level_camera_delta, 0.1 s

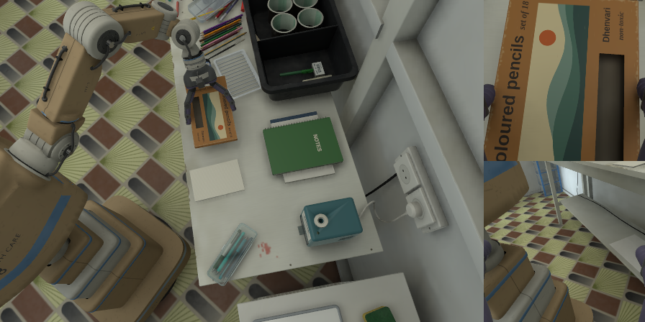R -475 875 -127, 13 19 97, 96 21 -18, 126, tips 0 -74 146, 0 74 147. L -154 852 493, 17 82 -55, -96 0 -29, 125, tips 0 72 146, 0 -69 146. Camera 917, -7 93 36, 100 7 0

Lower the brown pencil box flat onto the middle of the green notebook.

R500500500500500500500 L508500493500497500485t500494502i500508503
